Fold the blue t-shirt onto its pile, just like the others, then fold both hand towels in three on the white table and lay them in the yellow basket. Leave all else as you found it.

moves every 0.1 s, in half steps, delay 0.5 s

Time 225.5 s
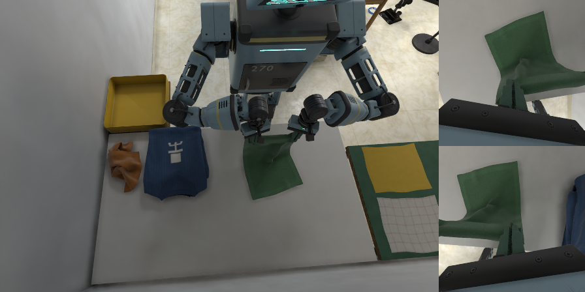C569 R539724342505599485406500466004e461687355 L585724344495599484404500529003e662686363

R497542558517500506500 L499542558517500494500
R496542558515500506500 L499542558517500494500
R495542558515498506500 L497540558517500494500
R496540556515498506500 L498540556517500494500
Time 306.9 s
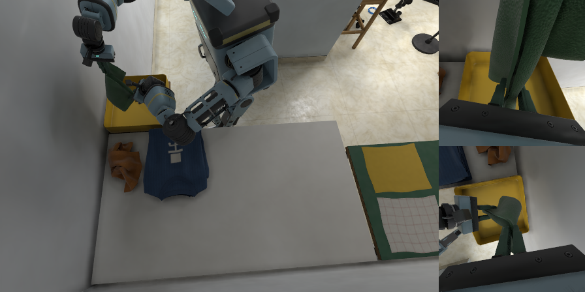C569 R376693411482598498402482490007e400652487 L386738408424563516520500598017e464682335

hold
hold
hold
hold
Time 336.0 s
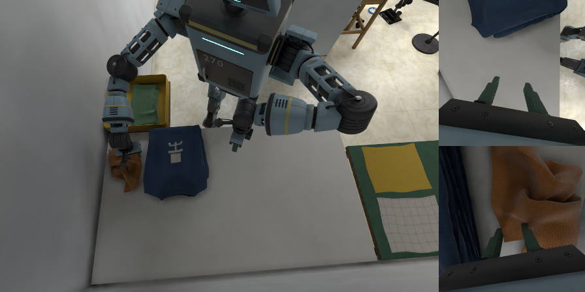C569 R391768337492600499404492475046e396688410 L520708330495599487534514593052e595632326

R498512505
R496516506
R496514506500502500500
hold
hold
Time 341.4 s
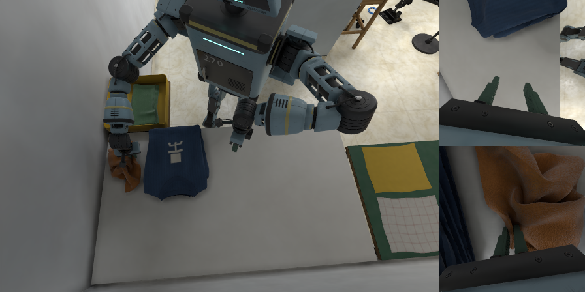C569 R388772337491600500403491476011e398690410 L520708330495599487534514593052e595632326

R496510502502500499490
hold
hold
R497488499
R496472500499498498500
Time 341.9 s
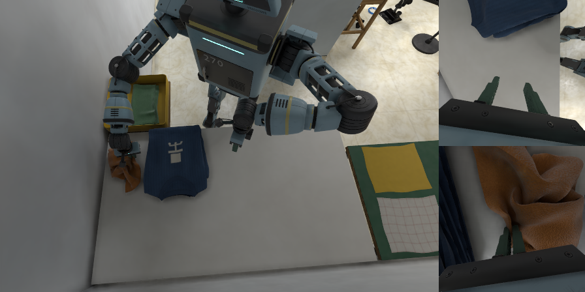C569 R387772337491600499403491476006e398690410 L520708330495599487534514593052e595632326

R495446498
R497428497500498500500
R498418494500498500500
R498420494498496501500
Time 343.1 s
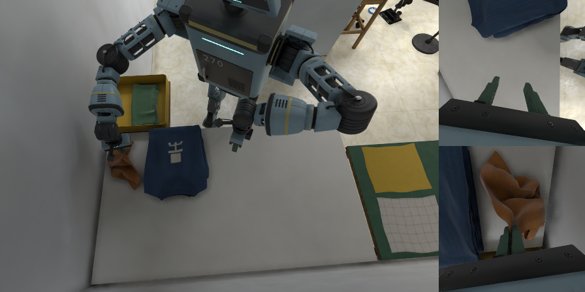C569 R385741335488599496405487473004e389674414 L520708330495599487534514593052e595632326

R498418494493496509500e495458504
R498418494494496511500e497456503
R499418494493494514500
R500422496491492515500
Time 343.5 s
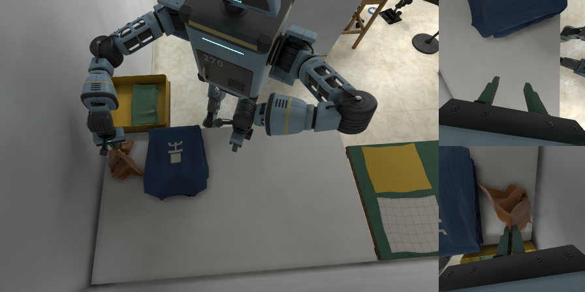C569 R384726334482598492406481471004e388669415 L520708330495599487534514593052e595632326

R502418495491490515500
R502416495491492515500
R504416494491492515500
R507418495491492515500
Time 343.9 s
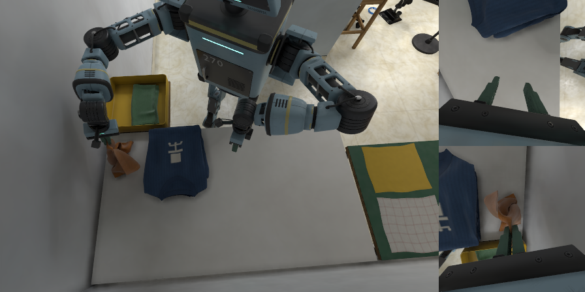C569 R384708332476596486409473470004e386660416 L520708330495599487534514593052e595632326

R507418495491490515500e502460506
R507418497491490515500e502458506
R507416497491492515500
R507418497491492515500
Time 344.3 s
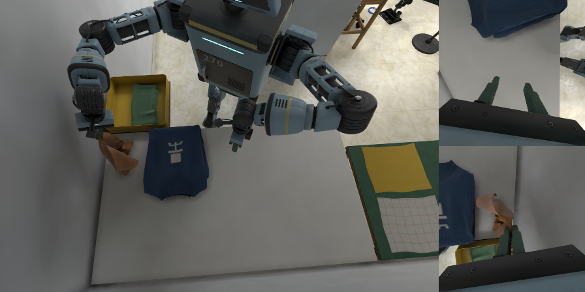C569 R384690332467592478414461467004e386654418 L520708330495599487534514593052e595632326

R509416496489492515500
R510418498490492513500
R511418500490492513500
R511418500490490513500e510462504
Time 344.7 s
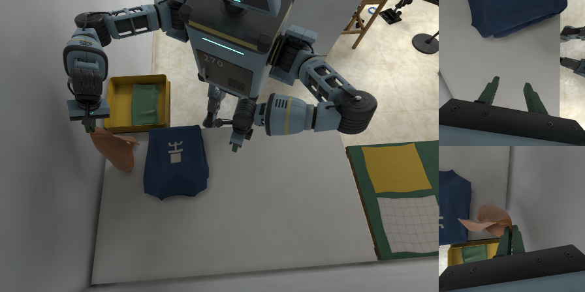C569 R385672331460586470421450464004e386645419 L520708330495599487534514593052e595632326

R515418500490490513500e511460506
R518416501490492513500
R518420501491492515500
R516420502491492515500
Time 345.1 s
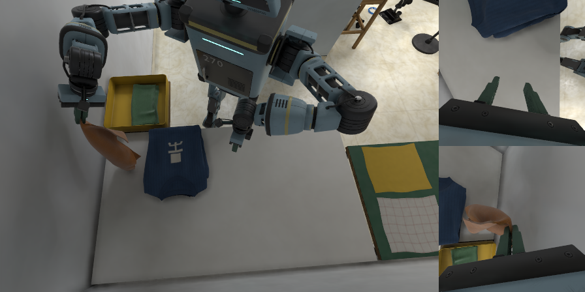C569 R388652330453579461430439463004e388637419 L520708330495599487534514593052e595633326

R513434501491492510500
R511454500492494508500
R506476499
hold
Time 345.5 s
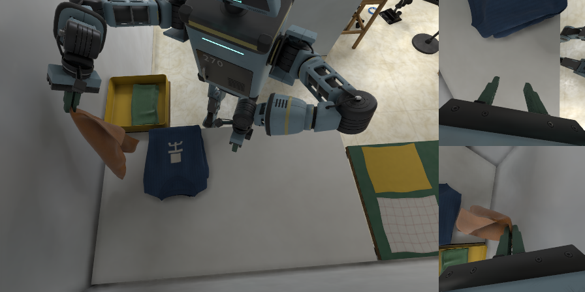C569 R391634330449571452438430463004e391629420 L520708330495599487534514593052e595633326

hold
hold
hold
hold
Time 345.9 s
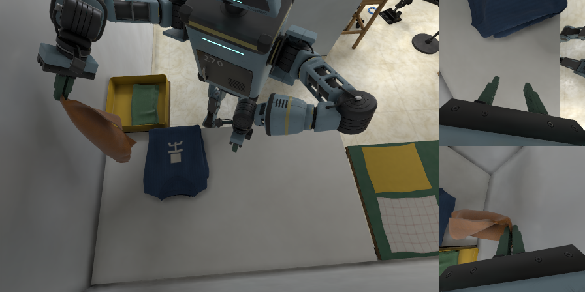C569 R394622331446565446445424464004e393625420 L520708330495599487534514593052e595633326

hold
hold
hold
hold
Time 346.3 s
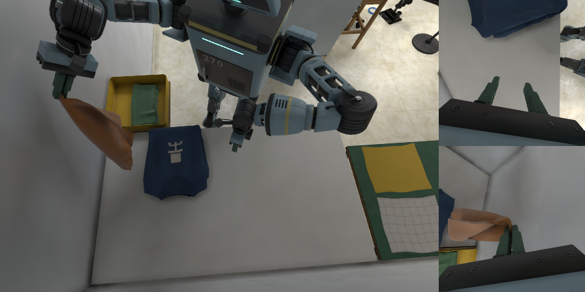C569 R394621331446565446445424465004e393625420 L520708330495599487534514593052e595633326

hold
hold
hold
hold
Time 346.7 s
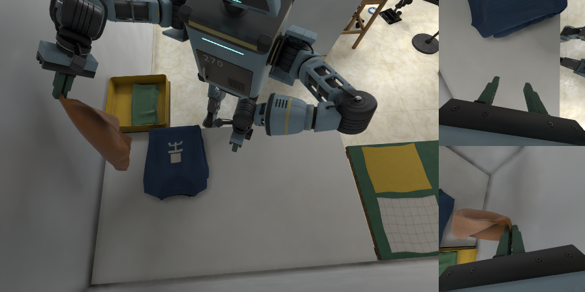C569 R394621331446565446445424465004e393625420 L520708330495599487534514593052e595633326

hold
hold
hold
hold
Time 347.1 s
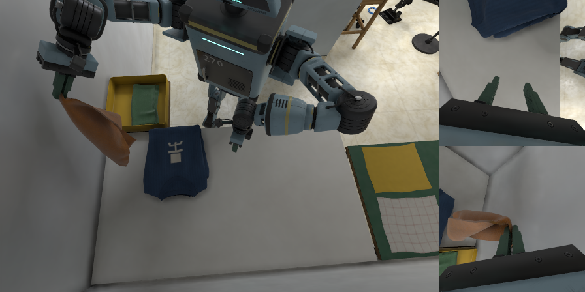C569 R394622331446565446445424465004e393625420 L520708330495599487534514593052e595633326

hold
hold
hold
hold
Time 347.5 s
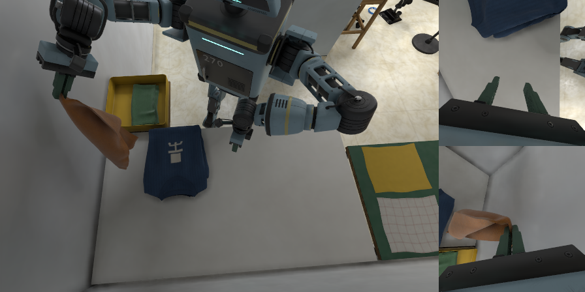C569 R394622331446565446445424465004e393625420 L520708330495599487534514593052e595633326

hold
hold
hold
hold
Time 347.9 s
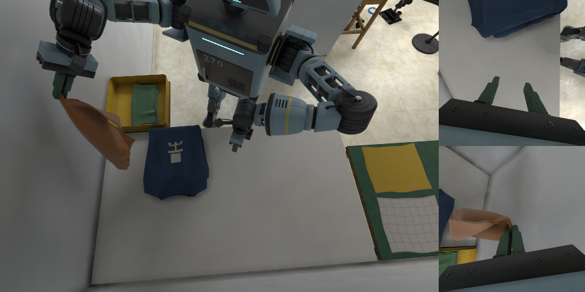C569 R394622331446565446445424465004e393625420 L520708330495599487534514593052e595633326

hold
hold
hold
hold
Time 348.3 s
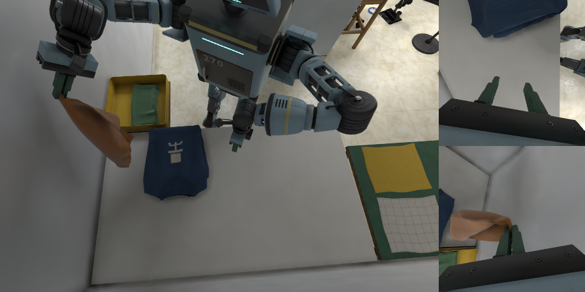C569 R394622331446565446445424465004e393625420 L520708330495599487534514593052e595633326

hold
hold
hold
hold
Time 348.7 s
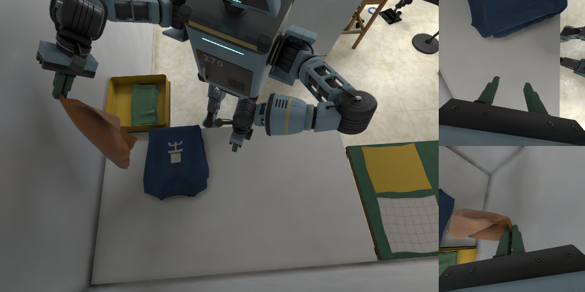C569 R394622331446565446445424465004e393625420 L520708330495599487534514593052e595633326

hold
hold
hold
hold
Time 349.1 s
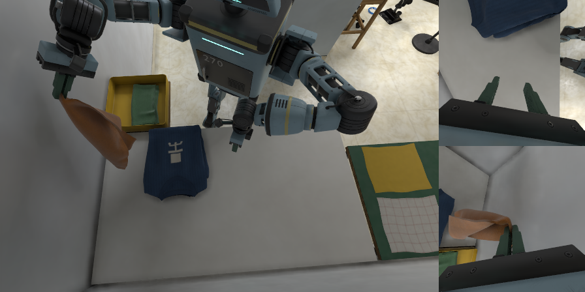C569 R394622331446565446445424465004e393625420 L520708330495599487534514593052e595633326

hold
hold
hold
hold
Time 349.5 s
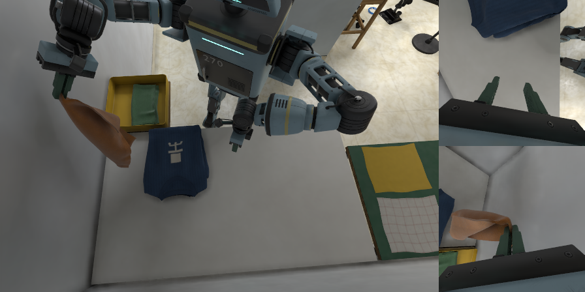C569 R394622331446565446445424465004e393625420 L520708330495599487534514593052e595633326

hold
hold
hold
hold
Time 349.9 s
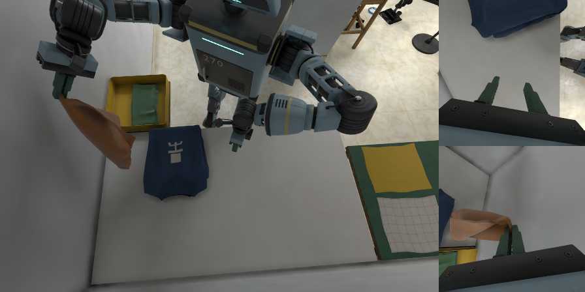C569 R394622331446565446445424465004e393625420 L520708330495599487534514593052e595633326

hold
hold
hold
hold
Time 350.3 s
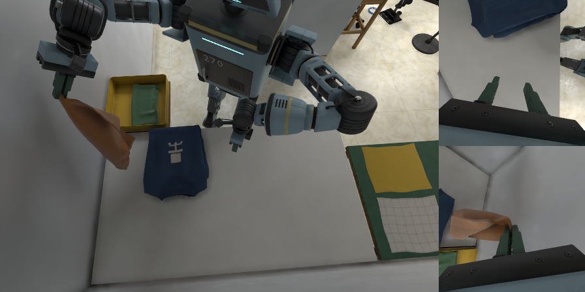C569 R394622331446565446445424465004e393625420 L520708330495599487534514593052e595633326

hold
hold
hold
hold
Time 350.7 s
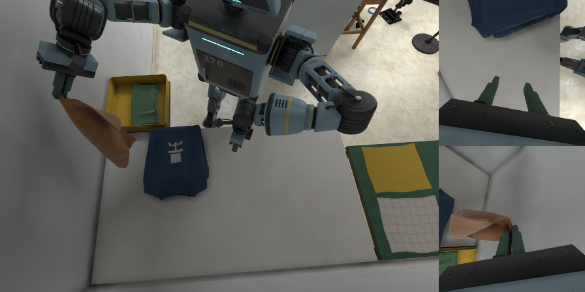C569 R394622331446565446445424465004e393625420 L520708330495599487534514593052e595633326

B500501501
B499504507
B498509517
B497516528
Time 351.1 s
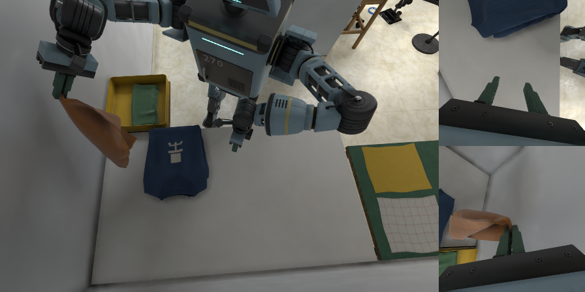C569 R394622331446565446445424465004e393625420 L520708330495599487534514593052e595633326

B495522538
B494527546
B493530553
B492533558
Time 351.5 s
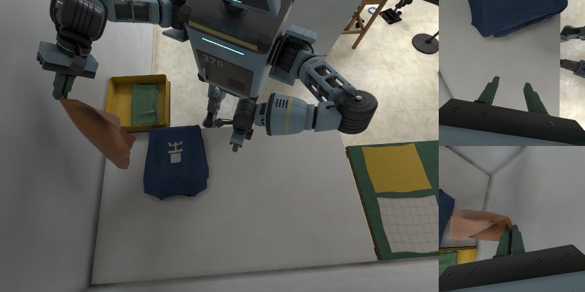C569 R395622330447565445445424464004e394625419 L521708330495599487533514593052e597633327

B492534561
B492535562
B492535562
B492533559
